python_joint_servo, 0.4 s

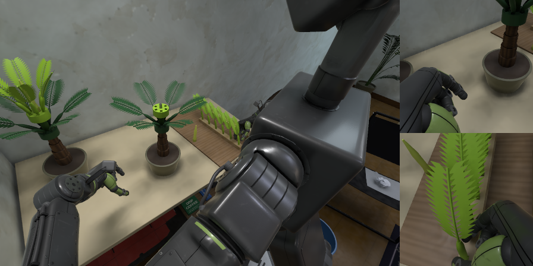R joints -39 44 23 105 88 -59 13, 264 -347 69, -16 75 -65, 90 -15 -40, 12, tips 15 28 124, 15 66 126, 6 43 74, -10 40 66, -22 39 60. L joints 21 75 -34 111 105 -47 -4, 395 252 209, -23 -44 -87, -88 47 -1, 40, tips 15 -9 124, 15 -85 125, 7 -43 74, -10 -40 66, -21 -39 59. Torso joints 447. Base. Camera 28 416 745, 40 -64 -66, -80 -60 9
right.servo_j([-0.680, 0.760, 0.406, 1.839, 1.542, -1.032, 0.225])
right.gripper.move(0.012)
right.move_thumb(0.015, 0.028, 0.124)
right.move_index(0.015, 0.066, 0.126)
right.move_middle(0.006, 0.043, 0.074)
right.move_ring(-0.010, 0.040, 0.066)
right.move_little(-0.022, 0.039, 0.060)
left.servo_j([0.375, 1.307, -0.594, 1.935, 1.831, -0.826, -0.062])
left.gripper.move(0.040)
left.move_thumb(0.015, -0.009, 0.124)
left.move_index(0.015, -0.085, 0.125)
left.move_middle(0.007, -0.043, 0.074)
left.move_ring(-0.010, -0.040, 0.066)
left.move_little(-0.021, -0.039, 0.059)
torso.move(0.447)
base.move(0.000, 0.000, 0.000)

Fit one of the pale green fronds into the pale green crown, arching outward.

right.gripper.move(0.000)
right.move_thumb(0.015, 0.037, 0.124)
right.move_index(0.016, 0.056, 0.126)
right.move_little(-0.021, 0.039, 0.060)
left.move_thumb(0.015, -0.008, 0.124)
